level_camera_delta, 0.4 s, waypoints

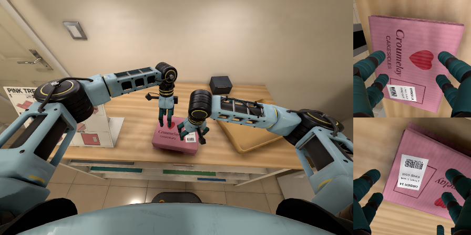R 69 493 269, 0 99 13, -97 3 -24, 84, tips 19 -49 131, 19 51 131, -19 51 131, -19 -51 131. L -46 493 346, -3 97 -25, 10 25 96, 69, tips 18 42 133, 19 -43 133, -19 -42 133, -19 43 132. Base. Head 0 54. Camera 616, 0 82 58, 100 0 0

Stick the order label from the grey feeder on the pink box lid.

R500496489524459491464t500520500i500481500m500481500r500519500 L502507519501503500520t500510497i500490498m500490498r500509498 B500500500
